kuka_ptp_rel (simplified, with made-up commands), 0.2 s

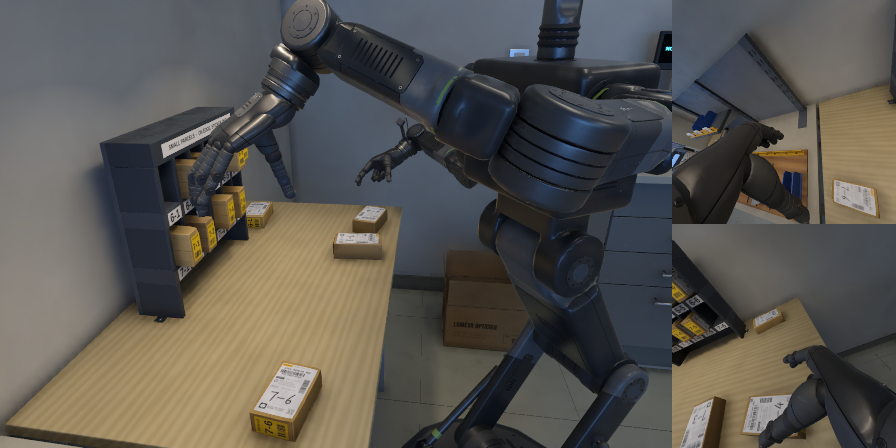R joints -32 28 92 71 88 -92 -4, 47 -658 934, 59 59 -55, 59 -78 -21, 96, tips 15 -12 123, 24 105 125, 7 106 125, -10 40 66, -22 39 59. L joints 96 27 -74 87 -118 89 -123, 564 93 1204, 0 0 -100, -100 0 0, 96, tips 15 12 123, 21 -106 124, 4 -106 125, -13 -107 122, -28 -104 102. Torso joints 383. Base. Camera 641 686 1412, -30 -87 -40, -94 33 -3

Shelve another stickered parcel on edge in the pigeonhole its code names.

R: PTP_REL {A1 0.31, A2 4.46, A3 0.39, A4 -15.91, A5 2.48, A6 -2.34, A7 -18.46}
L: PTP_REL {A1 -0.01, A2 0.06, A3 0.01, A4 0.03, A5 0.01, A6 -0.02, A7 -0.02}
